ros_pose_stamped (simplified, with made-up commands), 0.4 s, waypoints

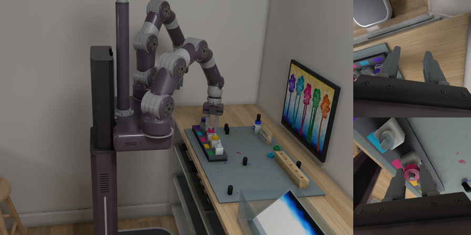R 362 74 94, -6 -16 -98, 93 -36 0, 30. L 256 387 204, 0 0 -100, 45 89 0, 46. Base. Camera -152 -1610 898, 18 90 -40, 98 -18 4
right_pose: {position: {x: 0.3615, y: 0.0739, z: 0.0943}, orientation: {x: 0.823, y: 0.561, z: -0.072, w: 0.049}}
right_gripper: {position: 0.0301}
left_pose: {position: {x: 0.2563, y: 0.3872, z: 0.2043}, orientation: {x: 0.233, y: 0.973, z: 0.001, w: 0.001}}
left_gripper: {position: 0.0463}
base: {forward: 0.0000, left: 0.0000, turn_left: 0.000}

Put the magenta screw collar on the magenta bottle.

right_pose: {position: {x: 0.3619, y: 0.0736, z: 0.0944}, orientation: {x: 0.875, y: 0.475, z: -0.077, w: 0.042}}
right_gripper: {position: 0.0004}
left_pose: {position: {x: 0.2565, y: 0.3877, z: 0.2041}, orientation: {x: 0.233, y: 0.973, z: 0.001, w: 0.000}}
left_gripper: {position: 0.0454}
base: {forward: -0.0002, left: -0.0003, turn_left: 0.000}
